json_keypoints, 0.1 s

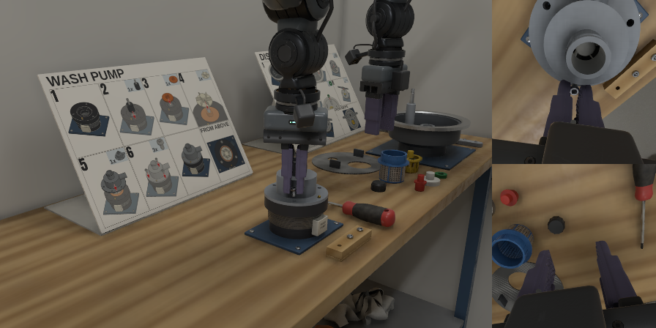R 390 -213 150, 0 0 -100, 10 99 0, 46. L 397 84 107, 0 0 -100, -87 -50 0, 10. Base. Camera -4 689 374, 61 -73 -31, -77 -64 0
{"right": {"points": [390.2, -213.2, 269.6, 386.7, -245.4, 149.5, 393.6, -179.7, 149.8]}, "left": {"points": [396.7, 84.3, 226.9, 383.9, 76.7, 106.9, 409.5, 91.5, 106.9]}, "base": [0.0, 0.0, 0.000]}

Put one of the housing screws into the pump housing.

{"right": {"points": [390.2, -213.3, 269.6, 386.8, -245.5, 149.4, 393.6, -179.8, 149.8]}, "left": {"points": [396.3, 83.4, 221.9, 387.8, 78.0, 101.9, 405.3, 88.1, 102.0]}, "base": [-0.1, 0.3, 0.000]}
